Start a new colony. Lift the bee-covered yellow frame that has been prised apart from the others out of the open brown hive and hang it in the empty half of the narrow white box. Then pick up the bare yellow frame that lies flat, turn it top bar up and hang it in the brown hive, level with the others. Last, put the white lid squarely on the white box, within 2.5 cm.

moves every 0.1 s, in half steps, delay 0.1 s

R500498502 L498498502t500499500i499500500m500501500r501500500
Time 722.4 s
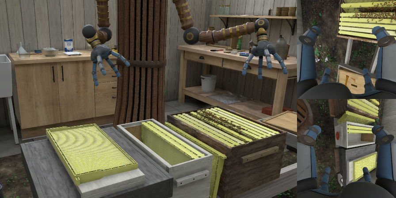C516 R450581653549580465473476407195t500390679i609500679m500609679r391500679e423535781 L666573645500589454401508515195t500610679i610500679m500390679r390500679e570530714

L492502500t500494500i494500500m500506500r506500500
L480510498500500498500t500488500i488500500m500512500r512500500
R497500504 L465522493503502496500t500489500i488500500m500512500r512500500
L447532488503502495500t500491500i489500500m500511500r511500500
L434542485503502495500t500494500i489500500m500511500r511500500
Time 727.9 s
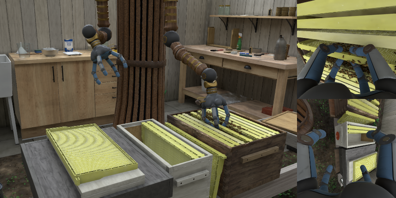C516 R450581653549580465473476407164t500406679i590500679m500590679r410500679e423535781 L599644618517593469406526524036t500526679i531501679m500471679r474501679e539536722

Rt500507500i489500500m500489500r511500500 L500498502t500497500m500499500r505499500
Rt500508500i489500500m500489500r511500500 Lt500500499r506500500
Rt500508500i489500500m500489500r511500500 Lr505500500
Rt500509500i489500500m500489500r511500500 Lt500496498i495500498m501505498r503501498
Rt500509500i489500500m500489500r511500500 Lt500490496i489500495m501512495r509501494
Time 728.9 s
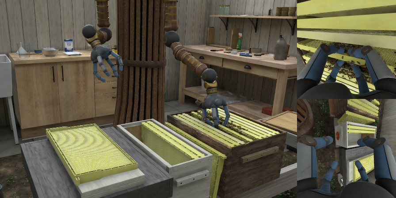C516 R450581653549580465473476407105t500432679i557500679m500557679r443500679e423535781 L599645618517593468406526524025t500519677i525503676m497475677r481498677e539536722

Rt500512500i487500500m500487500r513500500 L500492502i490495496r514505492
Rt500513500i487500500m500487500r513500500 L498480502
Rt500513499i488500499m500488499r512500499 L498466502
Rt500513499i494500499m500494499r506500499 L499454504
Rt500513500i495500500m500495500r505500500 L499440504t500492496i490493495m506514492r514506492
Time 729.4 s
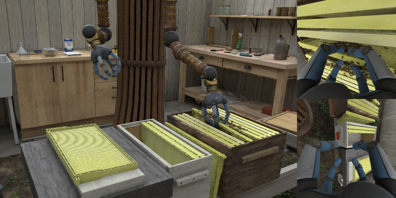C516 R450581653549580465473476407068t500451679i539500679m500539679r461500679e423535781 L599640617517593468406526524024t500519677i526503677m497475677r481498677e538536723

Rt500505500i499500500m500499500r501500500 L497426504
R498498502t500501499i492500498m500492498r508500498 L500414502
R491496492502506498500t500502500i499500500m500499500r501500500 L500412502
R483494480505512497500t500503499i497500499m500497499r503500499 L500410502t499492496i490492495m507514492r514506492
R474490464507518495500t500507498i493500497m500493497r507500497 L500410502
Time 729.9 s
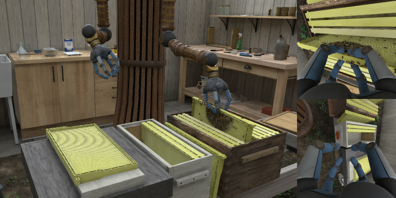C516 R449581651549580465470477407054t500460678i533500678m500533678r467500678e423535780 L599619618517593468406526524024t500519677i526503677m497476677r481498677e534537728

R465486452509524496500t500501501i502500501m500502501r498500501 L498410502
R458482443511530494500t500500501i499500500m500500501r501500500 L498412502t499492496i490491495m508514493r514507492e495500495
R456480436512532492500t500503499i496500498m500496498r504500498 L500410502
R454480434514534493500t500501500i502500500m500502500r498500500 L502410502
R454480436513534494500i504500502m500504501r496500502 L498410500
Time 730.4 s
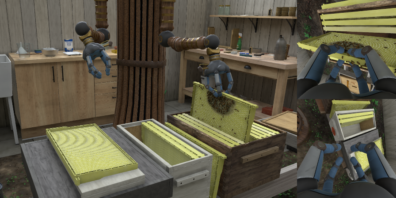C516 R438577635544581461446489416046t500465678i530500677m500530677r470500677e421536767 L599596618517593468406526524024t500519677i526502677m497475677r481498677e532537729

R456480436511534494500 L489412496t499492496i490490495m509515492r514508492
R454480434512534492500i504500501r496500501 L474416489
R454480434514534493500 L448438473
R454480436513534494500i501500500r499500500 L426462461
R454480436511534494500 L413484454500500498500t499492496i490489495r514509492
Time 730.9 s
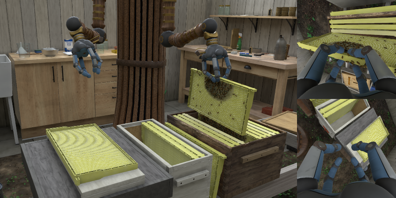C516 R426572616536584460422504438052t500464679i536500679m500536679r464500679e416536747 L591577613517593468406526524024t500519677i526502677m498475677r482498677e534537727

R454480434512532492500 L411494454t499492496m509515492
R454480434514532493500 L409500454t499492496i489489495r514509492
R456478436513534494500 L409500454498500500500t499492496m510515492
R456478436511534494500 L409498454t499492496r514510492
R454478436511534494500 L409498454498500500500t499492496
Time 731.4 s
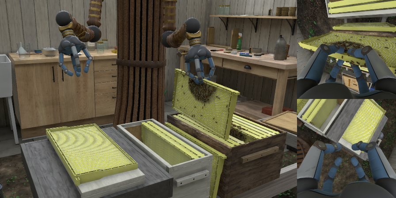C516 R414567597529587460407516467052t500464679i536500679m500536679r464500679e411531727 L567577599519593469407527524024t500519677i526502677m498475677r482499677e535536722

R454478434511534494500 L409498454t498492496
R456480434513534494500 L409498454500500498500t498492496
R456480434514534493500 L410496452t498492496
R456480436511532494500 L409498454498500500500t498492496m511515492
R460480443509530496500 L409498454498500500500t498492496m511515491e519484434
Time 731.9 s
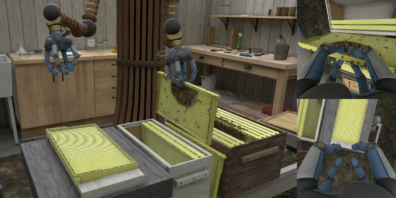C516 R401562578523590464403525501052t500464679i536500679m500536679r464500679e407521706 L542578585521593469407529523024t500519677i526502677m498475677r482499677e539535710

R465482452509526496500 L411496454t498492496
R474486464507520497500 L413496454500500500500t498492495
R482490478504514499500 L411498456t498492496
R491494492 L420496460498500500500t498492495
L433496466t498492496
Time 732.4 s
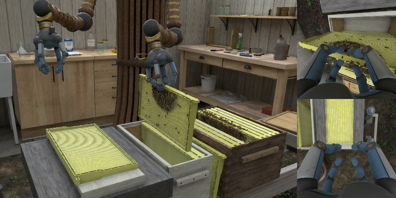C516 R394559567519592466406528521052t500464679i536500679m500536679r464500679e404511692 L518579571523592469408531522024t500519677i526502677m498475677r482499677e541529691

L449494478t498492496
L468494488t498492496
L485494495t498492496
Lt498492496
Lt498492496
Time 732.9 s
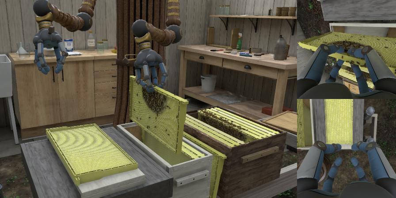C516 R394559567519592466406527521052t500464679i536500679m500536679r464500679e405511692 L508579566523592469408531522024t500519677i526502677m498475677r482499677e539525681

Lt498492496
Lt498492496
Lt498492496
R499496504 Lt498492496
R499496506 Lt498492496
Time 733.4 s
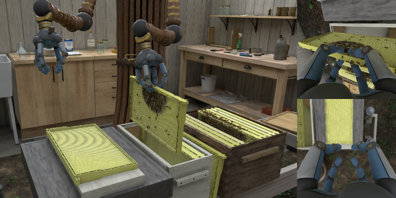C516 R394559567519592466406527521052t500464679i536500679m500536679r464500679e404511692 L508579566523592469407531522024t500519677i526502677m498475677r482499677e539525682

Lt498492496
Lt498492496r513510492
Lt498492496
Lt498492496
L498500502500498498500t498492496
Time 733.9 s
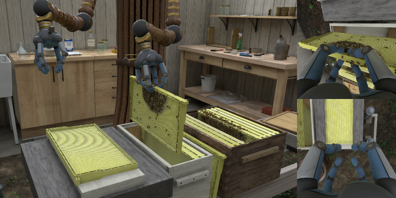C516 R394559567519592466406527521052t500464679i536500679m500536679r464500679e404511692 L508579566523592469407531522024t500519677i526502677m498475677r482499677e539525682

L496512501t498492496
L496522501499498496500t498492496
L498530502499498496500t498492496
L498534502498498498500t498492496
L497536504t498492496
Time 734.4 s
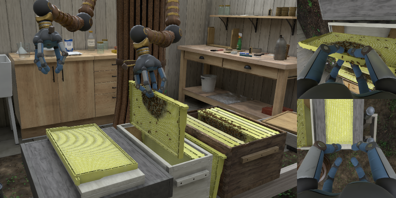C516 R393559567519592466406527521052t500464679i536500679m500536679r464500679e404511692 L508586565526591469408533521024t500519677i526502677m498475677r482499677e538525680

L499532506t498492496
L499524504t498492496
L499512504t498492496
Lt498492496
Lt498492496
